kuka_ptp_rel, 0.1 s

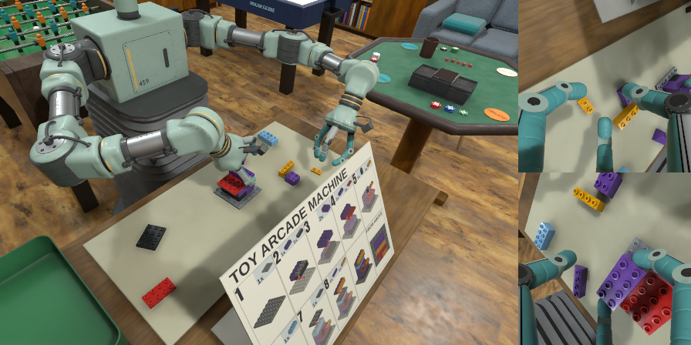R joints 84 33 -75 89 -98 86 -63, 543 -43 87, -2 59 -81, 3 -80 -59, 71, tips 0 -43 146, 38 22 146, -38 22 146. L joints 90 25 -83 43 -90 95 -96, 679 147 81, 7 -60 -80, 10 -79 60, 46, tips 0 31 146, 27 -16 147, -27 -15 146. Torso joints 245. Base. Camera 957 -500 656, -45 56 -69, 75 66 5

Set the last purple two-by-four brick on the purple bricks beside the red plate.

R: GRIP(56.2)
R: SET_middle({middle_x -0.1, middle_y 0.1, middle_z 1.1})
L: PTP_REL {A1 0.00, A2 -0.02, A3 0.00, A4 -0.05, A5 0.00, A6 0.01, A7 -0.03}
L: GRIP(46.2)
